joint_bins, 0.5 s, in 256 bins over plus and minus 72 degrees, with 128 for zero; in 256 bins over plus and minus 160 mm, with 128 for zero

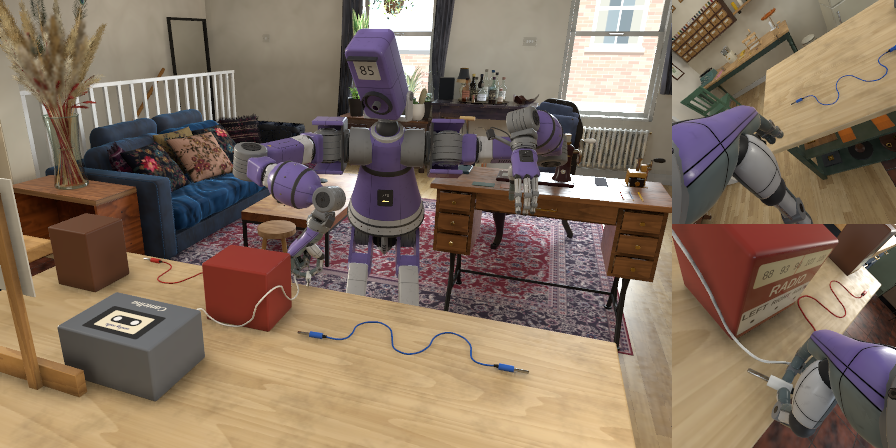R joints 120 42 -103 108 -105 98 -27, 489 -186 39, 1 25 -97, 7 -97 -25, 1, tips 18 35 106, 18 57 108, 6 45 63, -10 43 56. L joints 140 95 -82 130 86 -83 36, 400 347 242, 0 0 -100, -100 0 0, 96, tips 15 12 123, 21 -106 124, 4 -106 125, -13 -107 122. Torso joints 392. Base. Camera 1744 35 646, -94 -11 -34, -12 99 0

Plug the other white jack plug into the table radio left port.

130 134 125 146 111 124 154 0 128 128 128 128 128 128 128 128 128 128 128 128 128 128 128 128 128 128 128 255 128 128 128 128 128 128 128 128 128 128 128 128 128 128 128 128
